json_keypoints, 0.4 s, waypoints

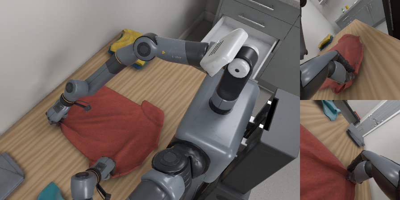R 659 133 799, 24 0 -97, 30 95 7, 0, tips 15 38 124, 24 52 125, 6 51 126, -13 47 121. L 324 221 808, 0 -6 -100, -7 100 -6, 0, tips 16 -38 124, 24 -52 125, 6 -49 124, -13 -47 121. Base. Camera 60 453 1864, 23 -50 -83, -88 -48 4
{"right": {"points": [630.4, 133.7, 915.3, 655.7, 123.9, 797.9, 661.6, 143.0, 799.3], "thumb": [14.7, 37.9, 124.5], "index": [23.9, 51.6, 125.1], "middle": [5.6, 51.3, 126.5], "ring": [-12.6, 47.3, 121.3]}, "left": {"points": [323.7, 227.3, 927.5, 323.3, 230.6, 807.2, 324.6, 210.6, 808.3], "thumb": [16.3, -37.8, 123.8], "index": [23.9, -51.7, 125.3], "middle": [5.6, -49.1, 124.4], "ring": [-12.6, -47.3, 121.2]}, "base": [0.0, 0.0, 0.000]}

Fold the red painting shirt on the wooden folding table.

{"right": {"points": [629.8, 131.5, 912.2, 654.7, 121.7, 794.8, 660.6, 140.7, 796.2], "thumb": [23.2, 82.8, 99.0], "index": [21.8, 26.9, 112.0], "middle": [5.6, 34.4, 117.2], "ring": [-12.2, 48.1, 120.5]}, "left": {"points": [324.3, 227.5, 927.2, 323.7, 230.7, 806.8, 325.1, 210.8, 808.0], "thumb": [23.3, -79.4, 99.3], "index": [21.9, -25.2, 111.3], "middle": [5.6, -36.6, 117.0], "ring": [-13.1, -47.9, 121.2]}}
